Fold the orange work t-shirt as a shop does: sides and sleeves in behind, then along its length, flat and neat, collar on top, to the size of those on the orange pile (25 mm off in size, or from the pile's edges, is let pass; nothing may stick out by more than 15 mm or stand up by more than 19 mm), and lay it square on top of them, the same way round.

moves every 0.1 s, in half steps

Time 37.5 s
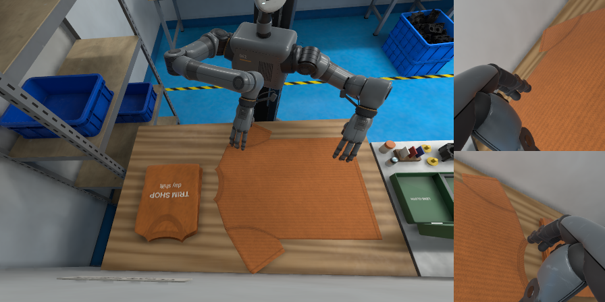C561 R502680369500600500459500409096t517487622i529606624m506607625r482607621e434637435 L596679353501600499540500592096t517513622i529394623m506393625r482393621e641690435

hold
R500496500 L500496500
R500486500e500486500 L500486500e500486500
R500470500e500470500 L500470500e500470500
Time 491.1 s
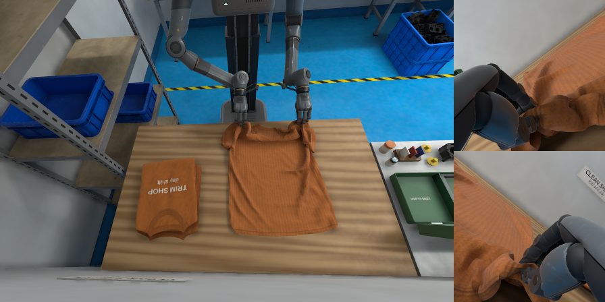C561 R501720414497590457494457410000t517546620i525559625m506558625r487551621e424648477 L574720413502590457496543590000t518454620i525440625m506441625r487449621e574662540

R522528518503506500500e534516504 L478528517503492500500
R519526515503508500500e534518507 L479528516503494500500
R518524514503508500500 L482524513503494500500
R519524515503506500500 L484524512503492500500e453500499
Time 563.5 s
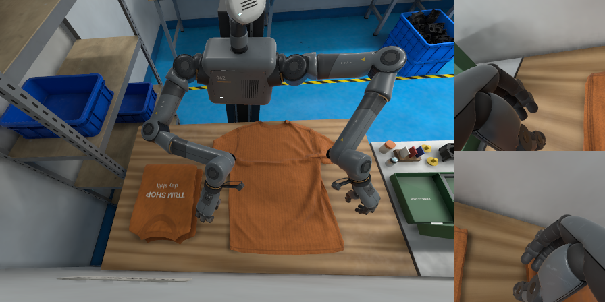C561 R467702295500600500449500414026t517526624i525567624m506568625r486568621e409671372 L605702301500600500430500572026t517475624i525432625m506432624r486432621e621625399

R484498504500496500500
R466500504500494500500t500497500i500503500m500502500r500502500
R456500505499492499500m500502500r500502500
R452500506499490499500i500502500m500502500r500502500e455490528
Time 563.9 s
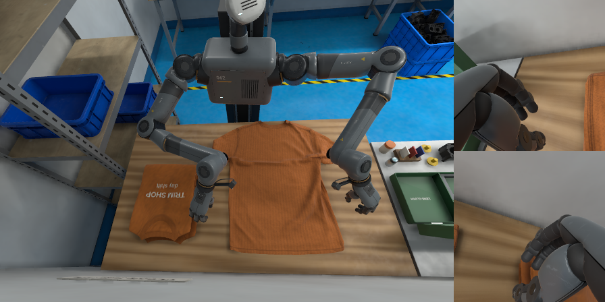C561 R461702296500600500452500412030t517523624i526570624m506570625r485570621e404671375 L605702301500600500430500572026t517475624i525432625m506432624r486432621e621625399

R444500507500490500500t500497500i500502500m500503500r500503500
R440500509500490500500
R437500509500490500500t500496500i500503500m500503500r500503500
R432500511501490499500t500498500
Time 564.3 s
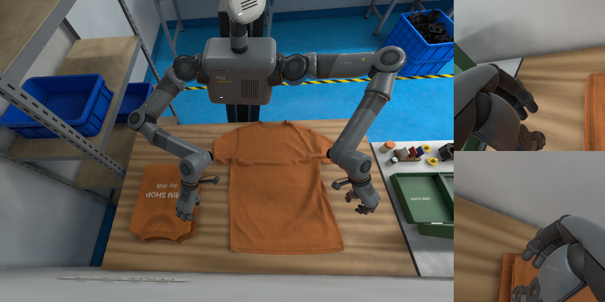C561 R447702298500600499460500408037t517520624i526573624m506574625r485574621e393669383 L605702301500600500430500572026t517475624i525432625m506432624r486432621e621625399

R429500511501490499500t500496500i500504500m500504500r500504500
R426500511500488500500t500498500i500502500m500502500r500502500
R423500514500488500500t500496500i500504500m500504500r500504500e455470552
R421500515500490500500t500498500i500502500m500502500r500502500
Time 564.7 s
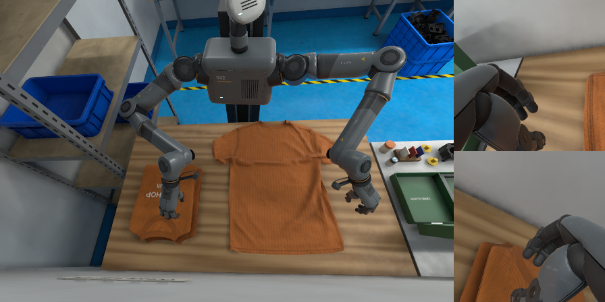C561 R430702300500600500468500405044t517517624i526577624m506577625r485577621e383664395 L605702301500600500430500572026t517475624i525432625m506432624r486432621e621625399

R419500515500490500500t500496500i500504500m500504500r500504500
R417500516500490500500t500498500i500502500m500502500r500502500
R417502516500492500500t500497500i500503500m500503500r500503500
R417504516500492500500
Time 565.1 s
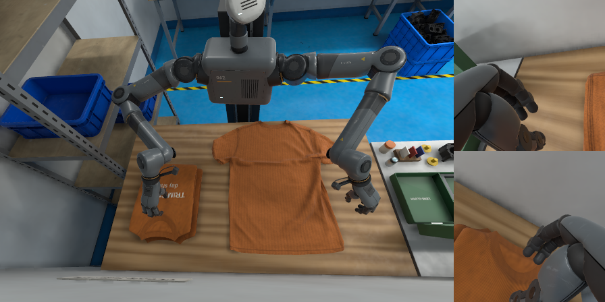C561 R414702304500600500475500403049t517514624i527580624m506580625r484580621e375658407 L605702301500600500430500572026t517475624i525432625m506432624r486432621e621625399

R416506518500492500500t500497500i500503500m500502500r500503500
R417508519500492500500
R420512519500492500500t500497500i500502500m500502500r500502500
R421514518500494500500i500502500m500502500r500502500
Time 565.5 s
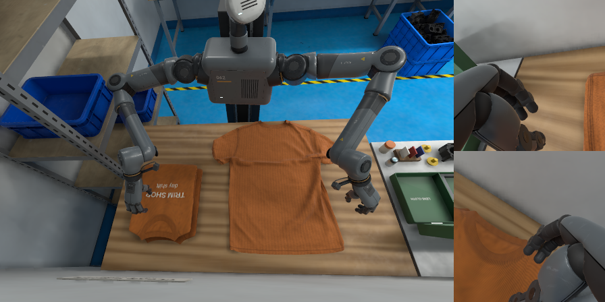C561 R396704308500600500481500402055t517511624i527582624m506582625r484583621e371650418 L605702301500600500430500572026t517475624i525432625m506432624r486432621e621625399

R424514518500494500500m500502500e493462531
R428514520501494501500t500498500m500502500
R431514520500496500500r500501500
R434516520500496500500i500501500
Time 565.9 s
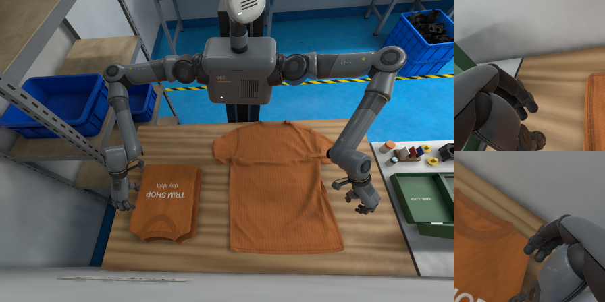C561 R380707312500600500485500401059t517509624i527584624m506585625r484584621e370643424 L605702301500600500430500572026t517475624i525432625m506432624r486432621e621625399

R440514517500496500500
R446514515
R451512515500498500500
R460510512
